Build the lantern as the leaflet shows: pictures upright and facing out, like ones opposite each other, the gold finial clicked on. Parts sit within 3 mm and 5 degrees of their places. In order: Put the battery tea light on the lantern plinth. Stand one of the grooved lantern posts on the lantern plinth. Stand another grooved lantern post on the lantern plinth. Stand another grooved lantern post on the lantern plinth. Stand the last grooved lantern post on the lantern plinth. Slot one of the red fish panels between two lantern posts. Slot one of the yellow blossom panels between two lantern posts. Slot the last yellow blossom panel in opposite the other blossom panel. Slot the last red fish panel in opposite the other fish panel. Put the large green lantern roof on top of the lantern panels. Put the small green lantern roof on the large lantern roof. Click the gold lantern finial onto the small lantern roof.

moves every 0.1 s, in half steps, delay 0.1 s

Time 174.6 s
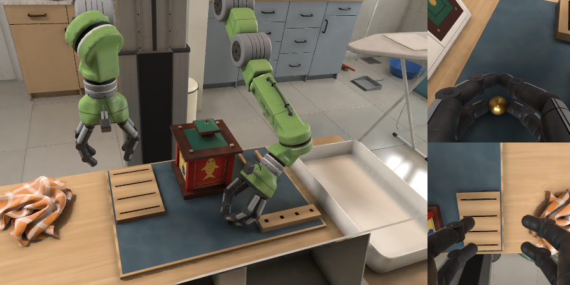C536 R449615394500600500405500469054t518465647i518535647m482535647r482465647e429566467 L520657391440569459443500582000t518505647i518493647m482483646r482516646e532584484

Lt500476485i500535477m500533482r500467482
hold
Li500534477
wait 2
L499482503
L499462503500496500500
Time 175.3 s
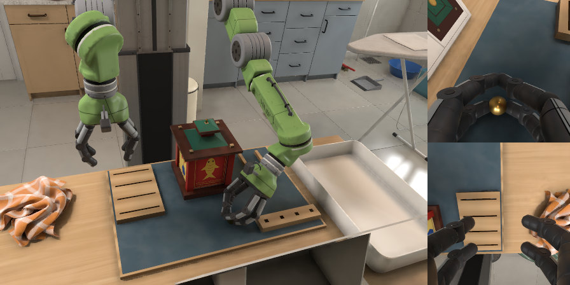C536 R449615394500600500405500469054t518465647i518535647m482535647r482465647e429566467 L520657391440569459443500582000t518504646i518494647m482484645r482514645e532584485

L498440501500490500500
L498424504500484500500
L498412504500480500500
L495410508500476500500
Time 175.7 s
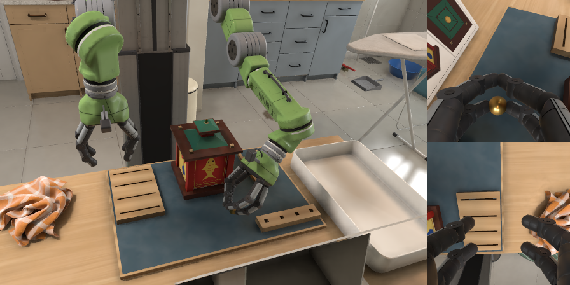C536 R449615394500600501405500469054t518465647i518535647m482535647r482465647e429566467 L520643391445569454436500577000t518504646i518494647m482484645r482514645e528586493

L491414517499474503500
L487420529499472503500
Re501498497 L479422543500470500500e468514568
Re500506496 L471422557500466500500
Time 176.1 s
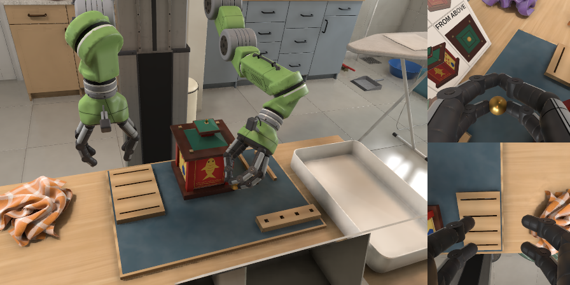C536 R449615394500600501405500469054t518465647i518535647m482535647r482465647e429566467 L518625395455569443421500562000t518504646i518494647m482484645r482514645e521588507

L468428568501466502500
L466432572501466502500
L463438575500468500500
L463444578500470500500
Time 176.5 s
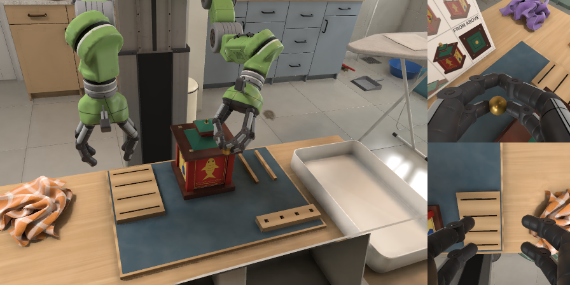C536 R449615394500600501405500469054t518465647i518535647m482535647r482465647e429566467 L512609409472569434408500539000t518504646i518494647m482484645r482514645e514588526

L464456577500472500500
Re502498499 L466468572501478502500e494498571
L472486559501486502500
L480502545500490500500
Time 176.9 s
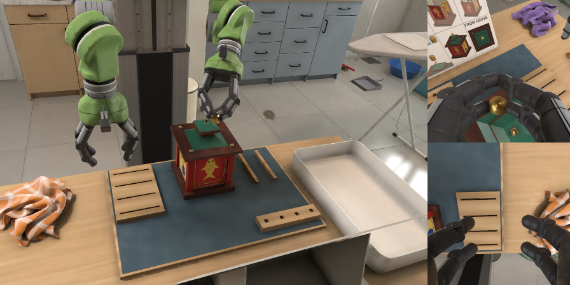C536 R449615394500600500405500469054t518465647i518535647m482535647r482465647e429566466 L505601425484569429402500522000t518504646i518494647m482484645r482514645e512587542

L487516529
L494524517
L496516509
L498506504
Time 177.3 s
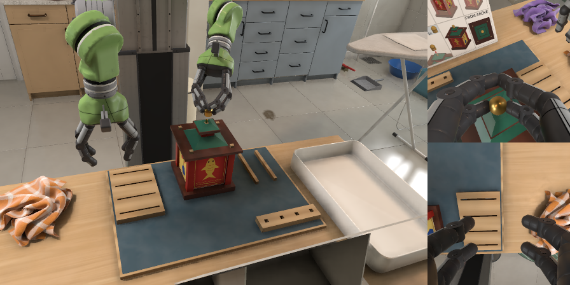C536 R449615394500600500405500469054t518465647i518535647m482535647r482465647e429566466 L502604430487569429402500518000t518504646i518494647m482484645r482514645e512587548

hold
hold
L499500503
L499504503
L498508501
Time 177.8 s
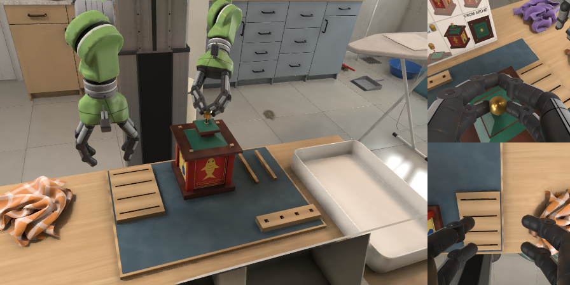C536 R449615394500600500405500469054t518465647i518535647m482535647r482465647e429566467 L502605430487569429402500519000t518504646i518494647m482484645r482514645e512587548

L498510501
L499510503
L499510503
L499510503
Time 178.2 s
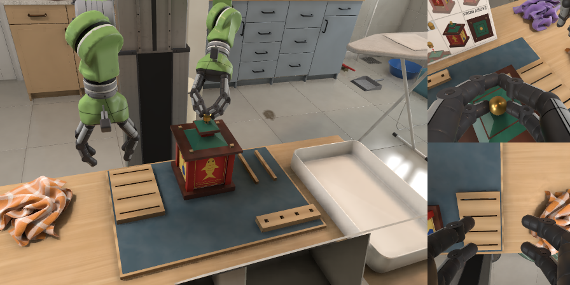C536 R449615394500600500405500469054t518465647i518535647m482535647r482465647e429566467 L502607430487569429402500519000t518504646i518494647m482484645r482514645e513588548

L499510503
L499510503
L501508502
L501512502r500469483
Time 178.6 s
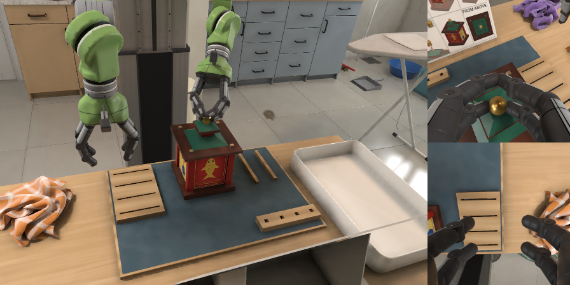C536 R449615394500600500405500469054t518465647i518535647m482535647r482465647e429566467 L502609430486569429402500519000t518504646i518494647m482484645r482514645e513588549

L499512503
L499512503
Lm500531484
hold
hold
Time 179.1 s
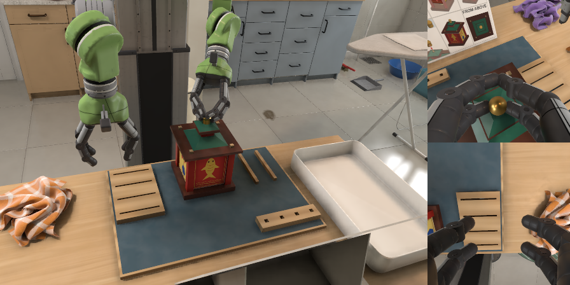C536 R449615394500600500405500469054t518465647i518535647m482535647r482465647e429566466 L502609430486568428402500519000t518504646i518494647m482484645r482514645e513588549

L499508503
L499504503t500478486i500533478r500470484
Lt500487491i500523485m500523489r500478489
Lt500505498i500501496m500506498r500495498
L499504503t500518501i500484500m500494501r500508501
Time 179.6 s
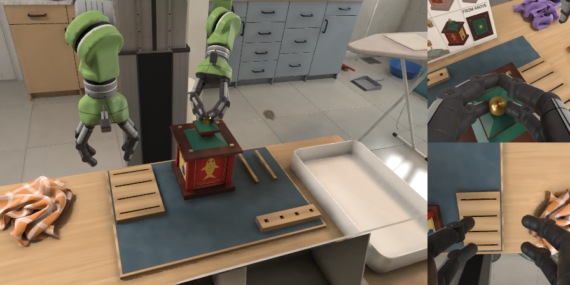C536 R449615394500600500405500469054t518465647i518535647m482535647r482465647e429566466 L502609430487569429402500519000t518506645i518495645m482484645r482515645e513588549

Lt500517501i500482501m500492501r500509501
Lm500492501r500510501
Lm500495501r500505501
Lm500499501r500501501
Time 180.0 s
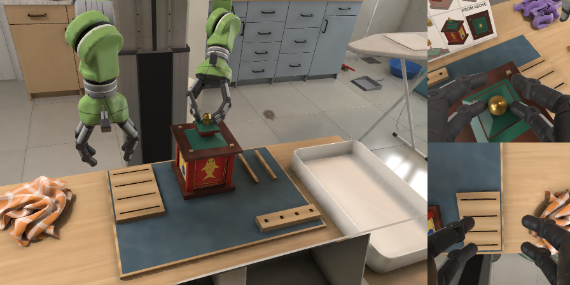C536 R449615394500600500405500469054t518465647i518535647m482535647r482465647e429566467 L502610430487569429402500519029t518523646i518478646m482476646r482524646e513588549

L499494503
L501478502m500501500r500499500
L501460502
L508454502504500500500
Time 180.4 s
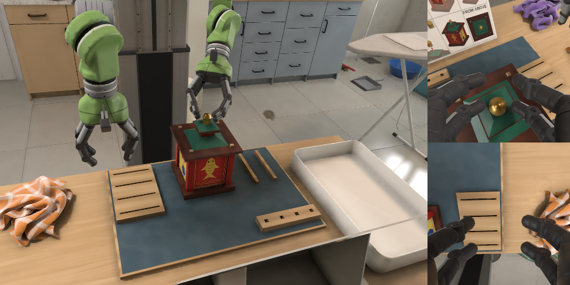C536 R449615394500600500405500469054t518465647i518535647m482535647r482465647e429566467 L502605430487569429402500519030t518523646i518477646m482476647r482524647e513587548

L518460503509500499500
L543472502515500498500
L568484501523500496500
L586498500529500494500
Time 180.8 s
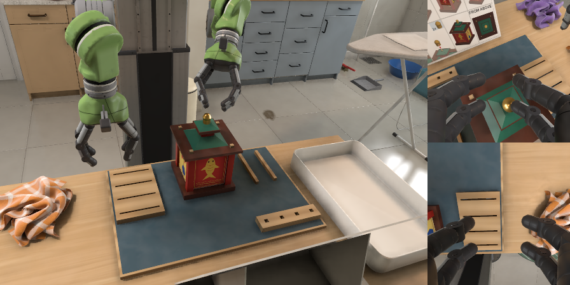C536 R449615394500600500405500469054t518465647i518535647m482535647r482465647e429566467 L511599431488577437402499519030t518523646i518477646m482476647r482523647e512583540

L594508502534500491500
Re500498500 L593514503537500492500e520478421
L590516502537498492500e526480419
Re501504497 L590520502537498492500e532474421
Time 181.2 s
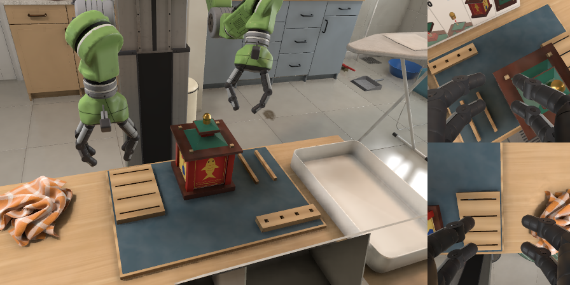C536 R449615394500600500405500469054t518465647i518535647m482535647r482465647e429566467 L531603431491591459402499518030t518523646i518477646m482476647r482523647e516578524

L588522503539500491500e537470425
L588526503539500491500
L592528501536500490500
L593532503532500491500
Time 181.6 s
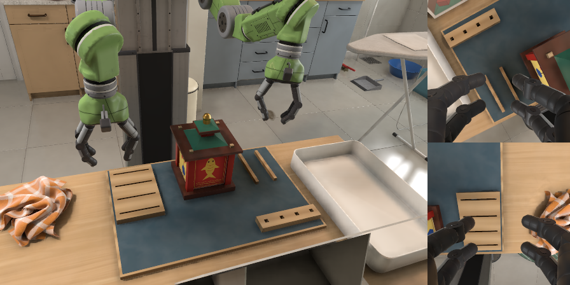C536 R449615394500600500405500469054t518465647i518535647m482535647r482465647e429566467 L551609432496599487402499519030t518523646i518477646m482476647r482523647e524571508

L590532502526500494500
L572526504518498494500
R499498503 L549518504
L522510506501500497500
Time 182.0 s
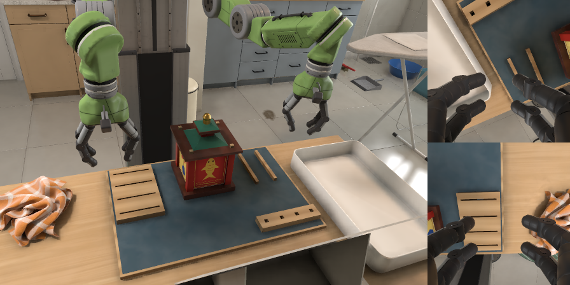C536 R450615393500600500405500469054t518465647i518535647m482535647r482465647e429566467 L567615433499600501402499518030t518523646i518477646m482476647r482523647e532569499

hold
L497498502
hold
hold
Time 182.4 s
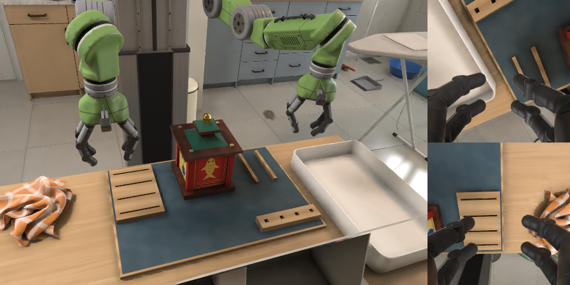C536 R449615394500600500405500469054t518465647i518535647m482535647r482465647e429566467 L568615433500600501402499518030t518523646i518477646m482476647r482523647e532569499

hold
L500500500
hold
L499500503
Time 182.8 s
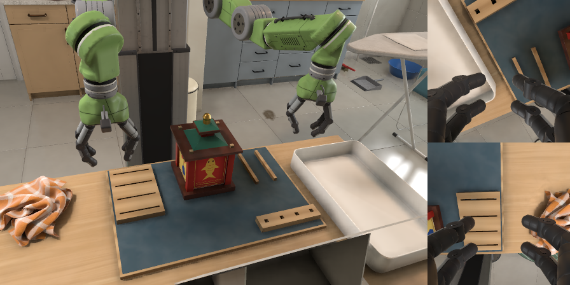C536 R449615394500600500405500469054t518465647i518535647m482535647r482465647e429566467 L568615433500600501402499518030t518523646i518477646m482476647r482523647e532569499

hold
hold
hold
hold
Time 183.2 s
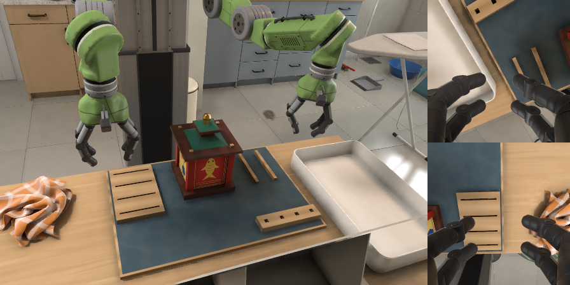C536 R449615394500600500405500469054t518465647i518535647m482535647r482465647e429566467 L568615433500600501402500518030t518523646i518477646m482476647r482523647e532569499

hold
hold
hold
hold
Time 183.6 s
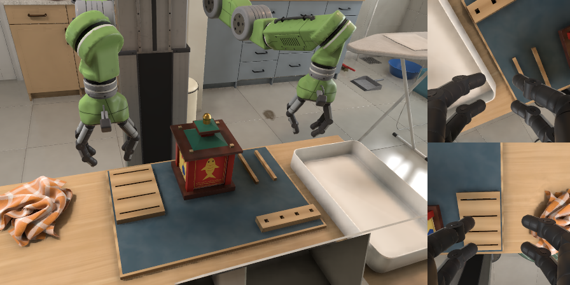C536 R449615394500600500405500469054t518465647i518535647m482535647r482465647e429566467 L568615433500600501402500518030t518523646i518477646m482476647r482523647e532569499

done
